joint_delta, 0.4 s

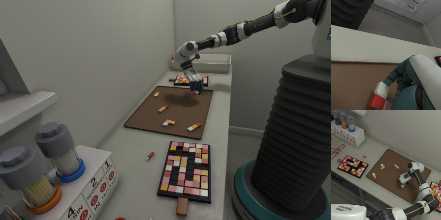R joints 0 67 86 104 -89 -94, 325 -482 63, 0 0 -100, 2 100 0, 27, tips 15 17 124, 15 74 126, 7 44 64, -9 41 57, -21 40 52. Torso joints 364. Base. Camera 975 179 526, -46 -71 -53, -81 58 -7

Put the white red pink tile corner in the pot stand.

R571431532410565714485t501512498i501488498m500501498r499503499l500501499 B500500500
